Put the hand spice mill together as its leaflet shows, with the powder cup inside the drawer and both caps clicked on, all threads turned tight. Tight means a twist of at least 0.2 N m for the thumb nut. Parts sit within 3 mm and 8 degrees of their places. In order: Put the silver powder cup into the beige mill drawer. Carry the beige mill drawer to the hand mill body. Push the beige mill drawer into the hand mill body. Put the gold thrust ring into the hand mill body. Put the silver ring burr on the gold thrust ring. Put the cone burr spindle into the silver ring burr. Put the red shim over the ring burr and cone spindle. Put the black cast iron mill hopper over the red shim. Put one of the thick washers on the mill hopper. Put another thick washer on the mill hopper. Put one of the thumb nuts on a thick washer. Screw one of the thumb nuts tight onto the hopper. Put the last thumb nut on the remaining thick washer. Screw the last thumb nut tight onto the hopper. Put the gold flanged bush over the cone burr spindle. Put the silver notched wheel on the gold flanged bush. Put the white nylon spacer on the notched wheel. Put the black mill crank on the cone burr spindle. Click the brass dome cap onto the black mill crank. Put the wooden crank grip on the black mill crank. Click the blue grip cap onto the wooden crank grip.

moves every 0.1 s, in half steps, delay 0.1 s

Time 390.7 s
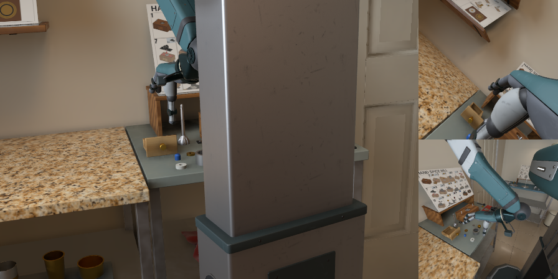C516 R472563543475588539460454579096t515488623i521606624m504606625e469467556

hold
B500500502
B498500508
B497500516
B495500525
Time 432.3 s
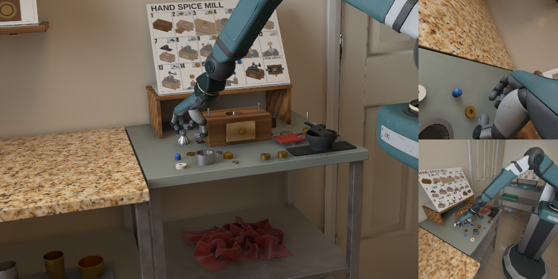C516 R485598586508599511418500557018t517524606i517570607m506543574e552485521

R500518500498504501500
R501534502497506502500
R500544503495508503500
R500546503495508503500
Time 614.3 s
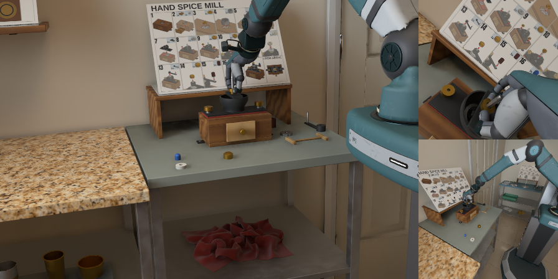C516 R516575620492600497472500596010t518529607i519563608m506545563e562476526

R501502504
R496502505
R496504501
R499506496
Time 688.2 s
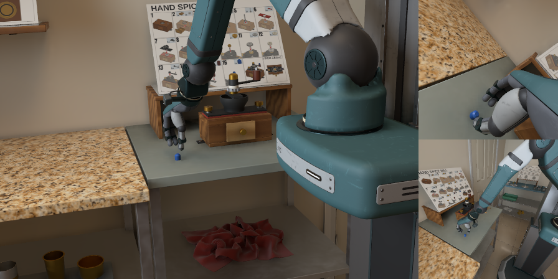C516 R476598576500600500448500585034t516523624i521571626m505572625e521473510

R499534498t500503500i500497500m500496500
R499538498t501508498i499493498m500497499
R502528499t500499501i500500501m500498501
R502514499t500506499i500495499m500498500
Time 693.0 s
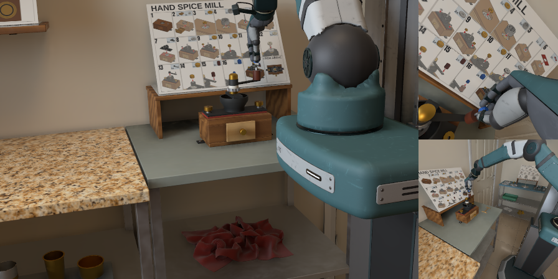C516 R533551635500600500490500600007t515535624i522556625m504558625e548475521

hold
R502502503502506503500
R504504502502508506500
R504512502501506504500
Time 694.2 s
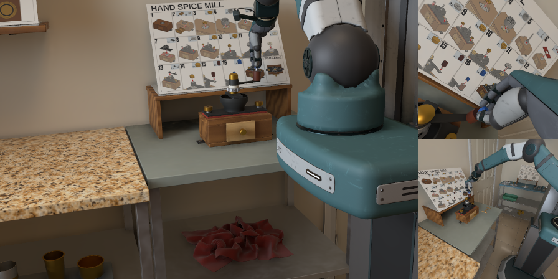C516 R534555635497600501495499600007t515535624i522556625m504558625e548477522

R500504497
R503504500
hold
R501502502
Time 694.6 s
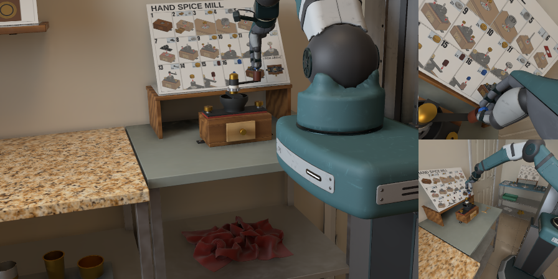C516 R534556635497600500495499600007t515535624i522556625m504558625e548477522

R498504501t502517494m500493497
hold
hold
hold
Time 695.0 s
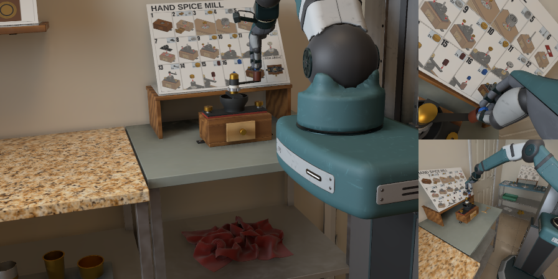C516 R534557635497600500495499600007t515535624i522556625m504558625e548477522

hold
R503498500
R504502502
R505508504t501514495i499492497m501494497
R505510504t501516494i499491496
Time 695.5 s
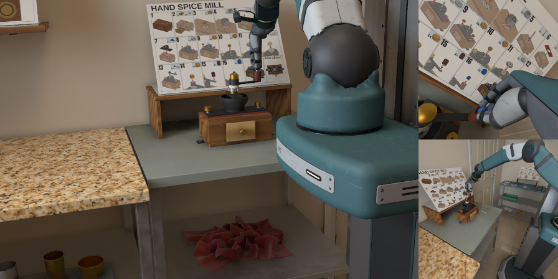C516 R534557635497600500495499600007t516535624i522556625m504558625e548477523

R505512504t501517494i499490496m501494497
R505512504500502500500
R505514504
R504514502
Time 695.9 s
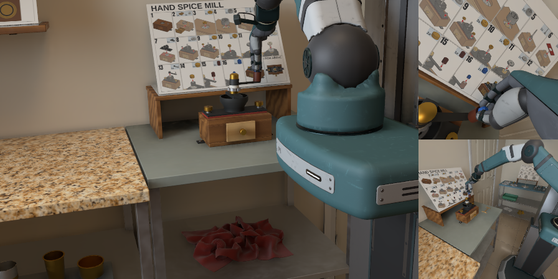C516 R534558636497600501496499600006t517535624i522556625m505557625e548478523

R504514502500500500500
R504514502
hold
hold
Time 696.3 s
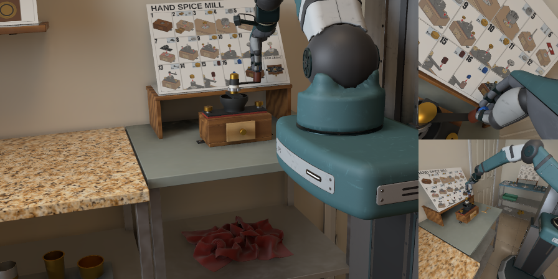C516 R534558636497600501496499600006t518535624i522555625m505556624e548478523

R506516501
R506518501t498517494
R504518502
R504518502
hold
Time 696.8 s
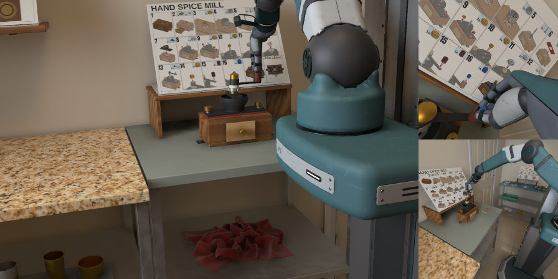C516 R534559636497600502496498600005t518535624i522555625m505556624e548478523

Rt497517494i499493498m500496499
hold
hold
R504512502
R503506500
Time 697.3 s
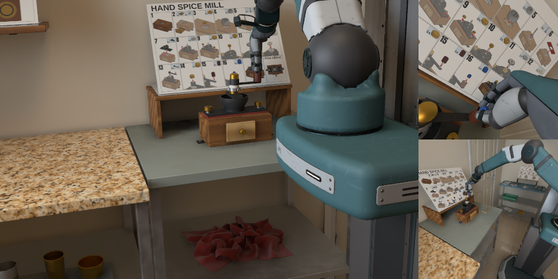C516 R534559636497600501496498600005t518535624i522555625m504556624e548478523

R503500500t496517493
R503496500
R503496500
hold
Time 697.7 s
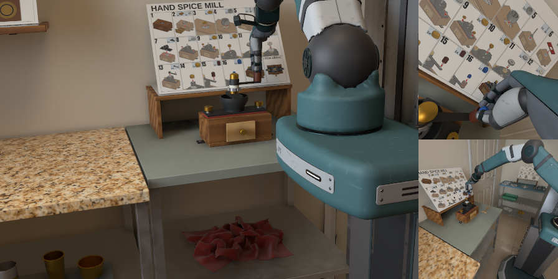C516 R534558635497600501496499600006t517535624i522555625m504557625e548478523

hold
R500500500
hold
hold
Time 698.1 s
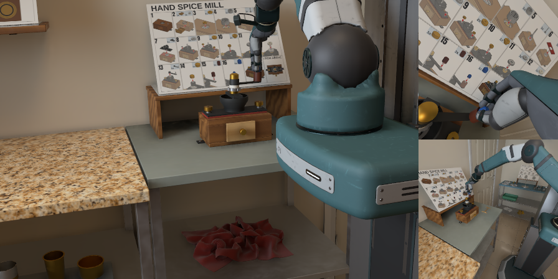C516 R534558635497600501496499600006t517535624i522555625m504557625e548478523

R503500500
R500500500
hold
hold
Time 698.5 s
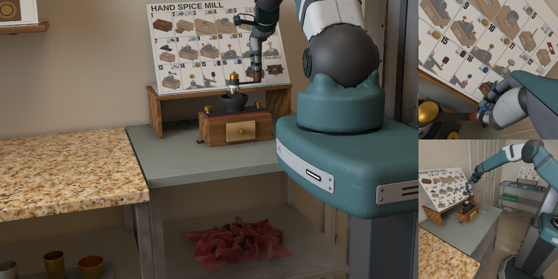C516 R534558635497600501496499600006t516536624i522555625m504557625e548477523

hold
Rt498512496i499494498m500496498
R503498500t499503499i500498499m500499499
R504498502t500499500i500501500m500501500
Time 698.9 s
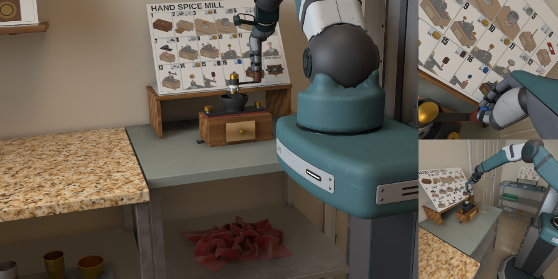C516 R534558635497600501496499600006t516535624i522555625m504558625e548477523

Rt500497500i500504500m500504500
Rt500496499i500507500m500506500
Rt499493500i500511500m500508501
Rt498493500i500508500m500505500
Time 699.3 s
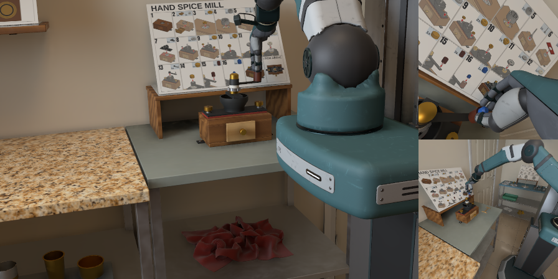C516 R535558636497600501496499600019t516529624i522562625m504563625e548478523

Rt499497500i499504500m500503500
Rt499500500
Rt500502500
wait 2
R500494500
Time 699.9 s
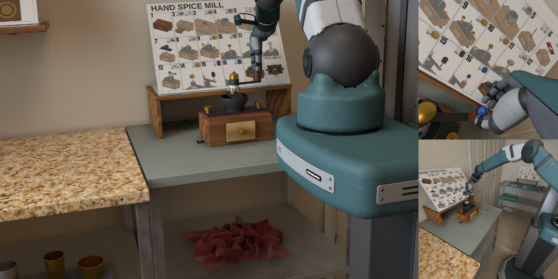C516 R535558636497600501496499600024t515527624i521567625m504566625e548478523

R500490500
R500492500
hold
hold
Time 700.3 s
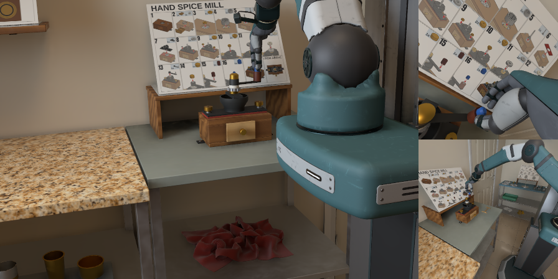C516 R535557636497600501496499600024t515527624i521567625m504566625e548477523

Rt500504500i500496500m500495500
hold
Rt500504500i500496500m500495500
Rt500503500i500496500m500495500
Rt500503500i500496500m500495500
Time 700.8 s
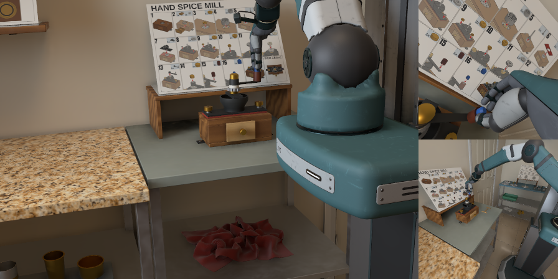C516 R534557636497600501496499600015t516531624i521562625m504561625e548477523

Rt499504500i500495500m500495500
Rt499499500i500495500m500495500
Ri500501500m500495500
Rt500505499i500497499m500499500
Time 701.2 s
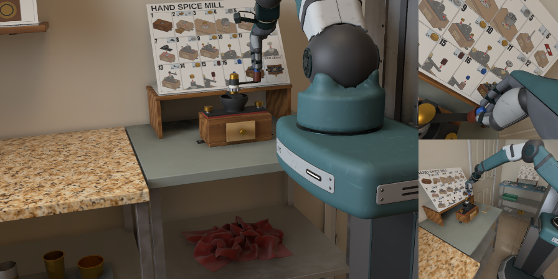C516 R535557636497600501496499600011t515531625i521558626m504555626e548477523

Rt501514496i500494497m500499498
Ri500493497
Rt501513496i499492497m500497498
Rt501513496m500496498
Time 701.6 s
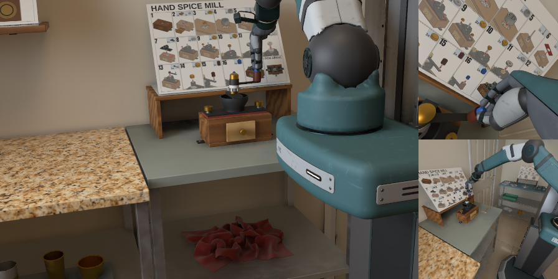C516 R534557636497600501496499600007t515535624i521558625m504555625e548477523

Ri499491497
Rt501511497i500492498m501497499
R500500500t501505499i500495499m501500500
Ri500496499
hold
R500506500
R501512502
R503514500
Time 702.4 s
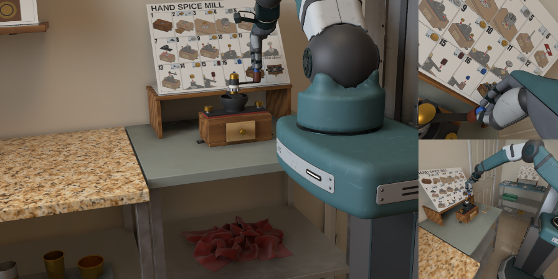C516 R535557636497600501496499600007t516534624i521558626m504555625e548477523

R503516500t500507498i499494498
R501518502t500508498
R501518502t501509497i499493497m500499500
R500518500t501510497
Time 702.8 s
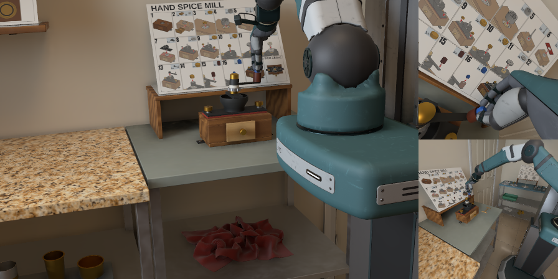C516 R535558636497600501496498600007t516534624i521558625m504555624e548478523

Rt501511496i499492497
hold
Rt501513496i499490497m500498500
hold
R500516500t501515495i500489496m500497499
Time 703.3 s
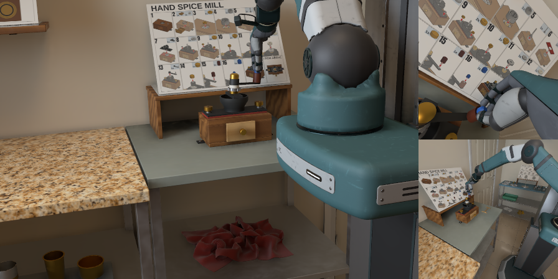C516 R535558636497600502496498600007t516535624i521558625m504555625e548478523

R500518500
Rt502517494i499488495
R502518499
Rt502518494m500497499
hold
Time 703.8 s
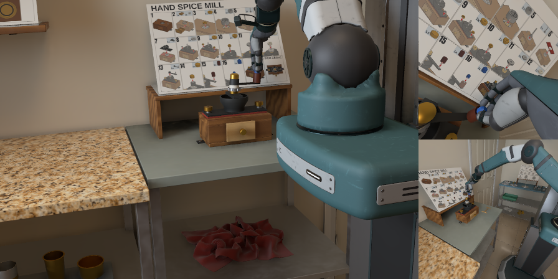C516 R535559636497600502496498600006t516535624i521558625m504555624e548478523

hold
R500512500
R499508498
R499502498
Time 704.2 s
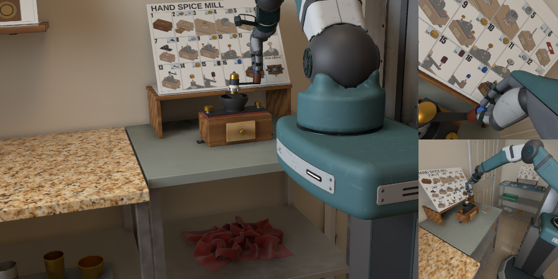C516 R535558636497600501496498600006t516535624i521558625m504555624e548478523

R499498498
hold
hold
hold
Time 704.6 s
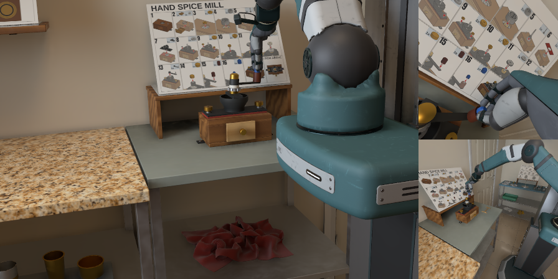C516 R535558636497600501496499600006t515535624i521558625m504555624e548478523

Rt501509497i500493498m500498499
Rt500501500i500499500m500499500
Rt500498500i500502500m500502500
Rt500496500i500504500m500505500
Rt500493500i500507500m500510500
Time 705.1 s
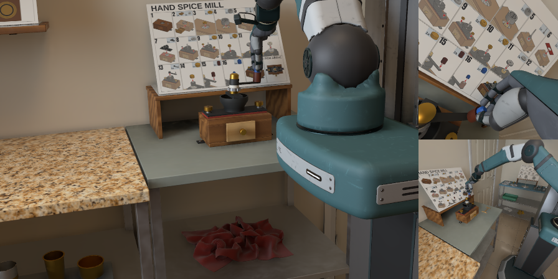C516 R535558636497600501496499600011t515533624i521561625m504557624e548478523

Rt500493500i500508500m500512501
Rt500496500i500504500m500507501
Rt500499500
Ri500499500
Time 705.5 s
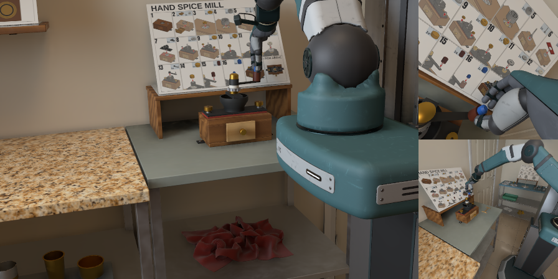C516 R535558636497600501496499600025t515527624i521566625m504567625e548478523

hold
hold
R499494498
R499490498
R500492500
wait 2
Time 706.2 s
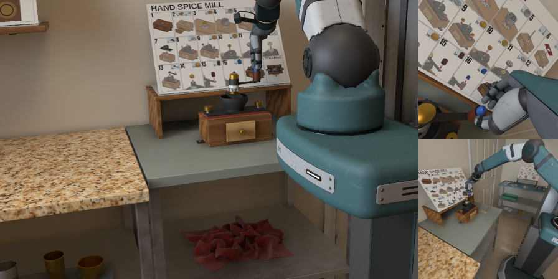C516 R534557636497600501496499600025t515527624i521566625m504567625e548477523

hold
Rt500505500i500496500m501495500
hold
Ri500495500m500495500
Rt500504500i500495500m500495500
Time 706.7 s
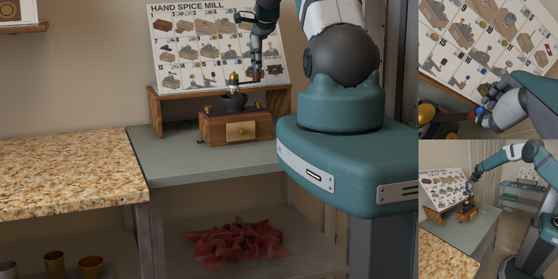C516 R535557636497600501496499600017t515531624i521563625m504563625e548477523

Rt500504500i500495500m500495500
Rt500504500i500495500m500495500
Rt500499500i499500500m500494500
Rm500495500
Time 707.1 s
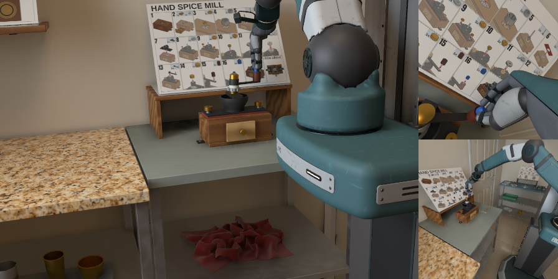C516 R535557636497600501496499600010t515533625i522559626m504557626e548477523

hold
Rt501511497i500492498m500498498
Rt501517495i500489496m500497497
Rt501514496i500491497m500498498
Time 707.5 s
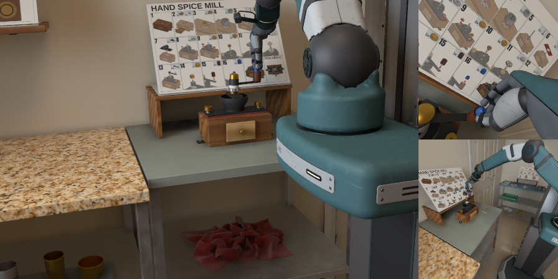C516 R535557636497600501496499600009t515532624i521559625m504554626e548477523

Rt501513496i499491497m500497499
Rt501507498i500494498m500499500
Rt501505499i500495499
hold
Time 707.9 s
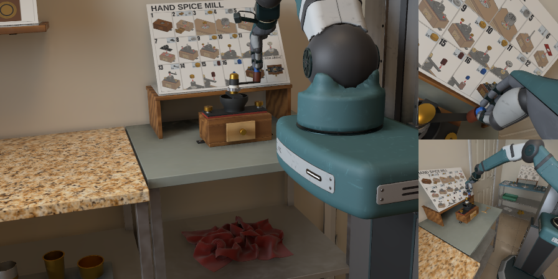C516 R535557636497600501496499600005t515535624i521558625m504554625e548477523

hold
Rt501506499i499494498
hold
R500504500t501507498
R501510502
R501514502
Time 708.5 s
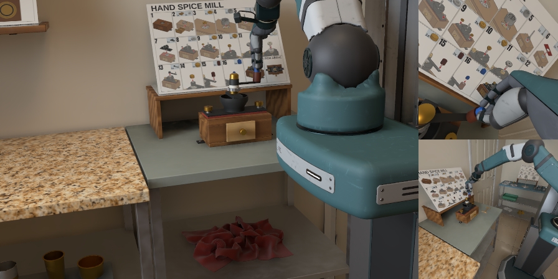C516 R535557636497600501496499600005t515535624i521558626m504554625e548478523

R501518502
R501520502
R500520500
R500520500
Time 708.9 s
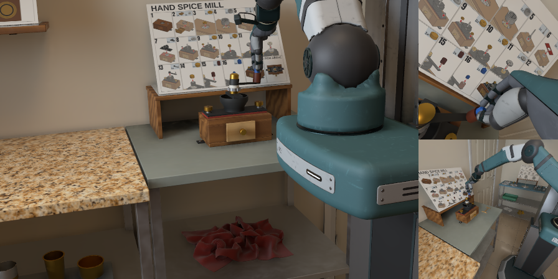C516 R535558636497600501496498600006t515535624i521558626m504553625e548478523

hold
Rt501508498i500492498
Rt501509497i500492497
Rt501510497i499491497
R502520499t501511497i499490497m500498500
R502522499t501512497i499490497
Rt502513496i499489496
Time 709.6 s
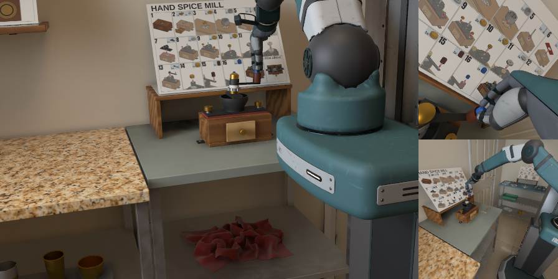C516 R535558636497600502496498600005t515535624i522558626m504553625e548478523

R500522500t502514495i499488495m501498499
Rt502515495i499487495
Rt502516495m501497499
Rt502517494i498487495m500497499
Rt502518494i498486494
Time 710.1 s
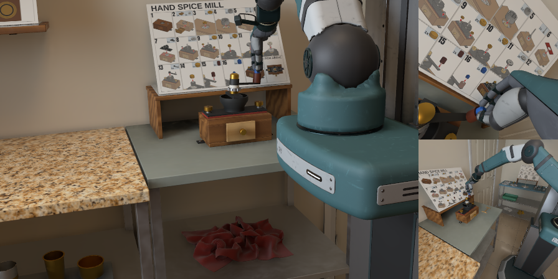C516 R535558636497600502496498600005t515535624i522557626m504553625e548478523

hold
R499520498
R499514498t502514496i499488496
R498510497t502509498i499492497m500499500
R498504497t502506499i499494498m500500501
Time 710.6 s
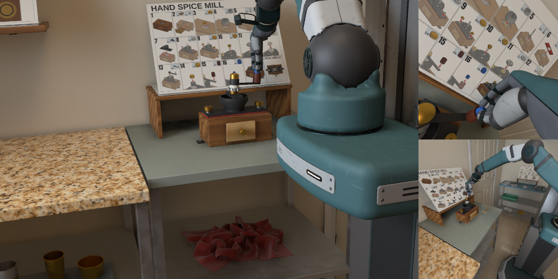C516 R535558636497600502496498600004t515536624i522557626m504553625e548478523

R498504497
R499504498
hold
hold
R500500500
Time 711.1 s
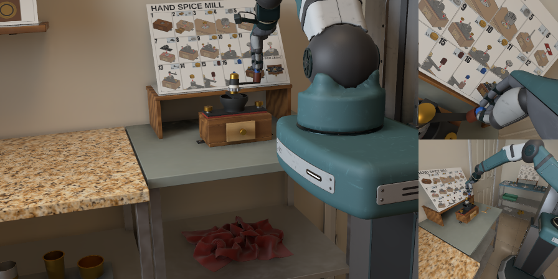C516 R535557636497600501496499600005t516536624i522558626m504554626e548477523

hold
hold
hold
R500500500
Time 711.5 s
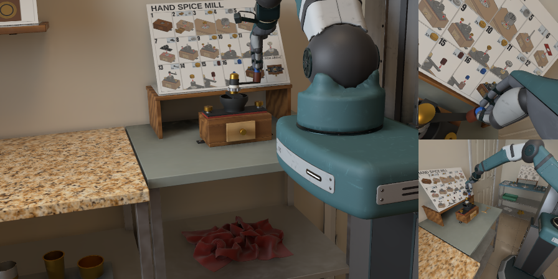C516 R535557636497600501496499600005t516536624i522557626m504554626e548477523

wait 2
Rm500499499
Rt501506498
R500504500t500503499i500497499
R499510498499498498500t500499500i500501500m500500501
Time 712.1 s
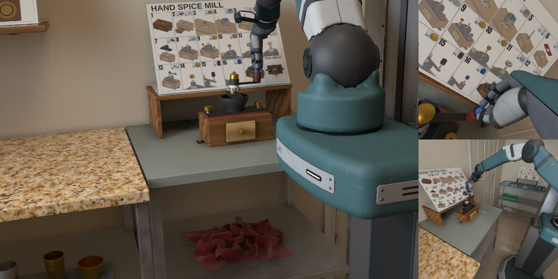C516 R535557636497600501496499600005t516535624i521557626m504553625e548477523

R499510498t500498500i500503500m500503501
Rt500496500i500504500m500505500
Rt500490500i500509500m500510500
Ri499509500m500512500
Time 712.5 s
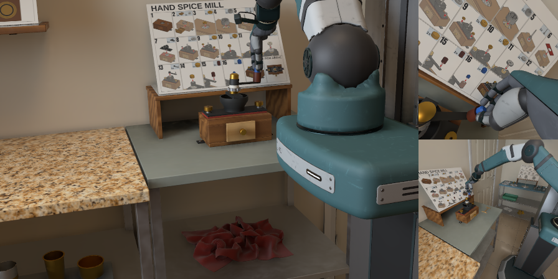C516 R535558635497600500495500600015t515530625i522563626m504558626e548478523

R498500501t500496500i499505500m500510500
Ri499500500m500504500
R500494500t500502500i500498500
R500492500
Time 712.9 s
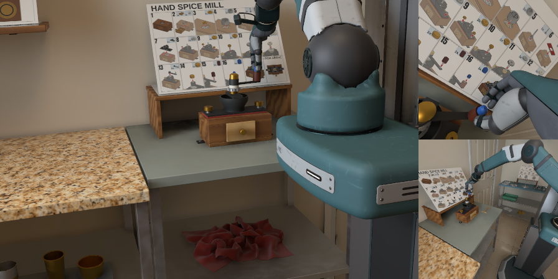C516 R534558636497600500495500600026t515526625i521567626m504567626e548478523

R500492500
hold
hold
Rt500501500i500498500m500498500
Rt500505500i500494500m500494500
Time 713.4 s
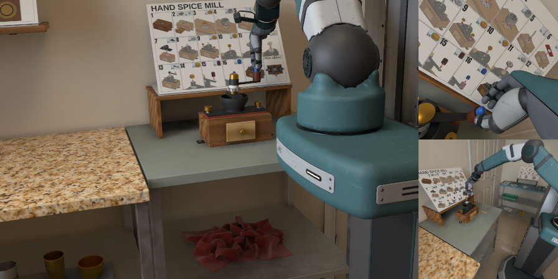C516 R534557636497600500495500600024t515528625i521566626m504566626e548477523

hold
Rt500505500i500494500m500494500
Rt500505500i500494500m500494500
Rt500505500i500494500m500494500
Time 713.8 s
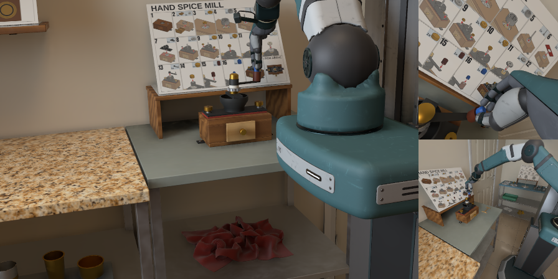C516 R534557636497600500495500600012t515533625i521560626m504559626e548477523

Rt500500499i500499499m500494499
Rm500494500
Rt500509498i500492498m500498499
Rt501520494i499486496m501497498
